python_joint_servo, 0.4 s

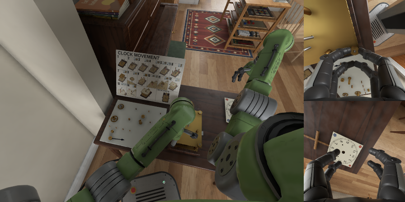R joints 46 29 62 20 56 -142 10, 462 -594 204, 0 0 -100, 100 0 0, 69, tips 18 -43 146, 18 43 147, -18 43 147, -18 -43 147. L joints -59 -19 87 39 52 -137 68, 297 -162 113, 0 0 -100, -74 68 1, 14, tips 19 15 145, 18 -15 145, -18 -5 141, -18 5 141. Torso joints 691. Base. Camera 103 -19 746, 55 -12 -82, -21 -98 0
right.servo_j([0.805, 0.499, 1.079, 0.344, 0.973, -2.484, 0.168])
right.gripper.move(0.069)
right.move_thumb(0.018, -0.043, 0.146)
right.move_index(0.018, 0.043, 0.147)
right.move_middle(-0.018, 0.043, 0.147)
right.move_ring(-0.018, -0.043, 0.147)
left.servo_j([-1.029, -0.325, 1.521, 0.675, 0.905, -2.392, 1.192])
left.gripper.move(0.014)
left.move_thumb(0.019, 0.015, 0.145)
left.move_index(0.018, -0.015, 0.145)
left.move_middle(-0.018, -0.005, 0.141)
left.move_ring(-0.018, 0.005, 0.141)
torso.move(0.691)
base.move(0.000, 0.000, 0.000)

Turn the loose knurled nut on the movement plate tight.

right.move_ring(-0.018, -0.044, 0.147)
left.servo_j([-1.033, -0.206, 1.352, 0.771, 0.972, -2.478, 0.353])
left.gripper.move(0.000)
left.move_thumb(0.019, -0.006, 0.135)
left.move_index(0.018, 0.015, 0.130)
left.move_middle(-0.018, 0.014, 0.132)
left.move_ring(-0.018, -0.013, 0.132)
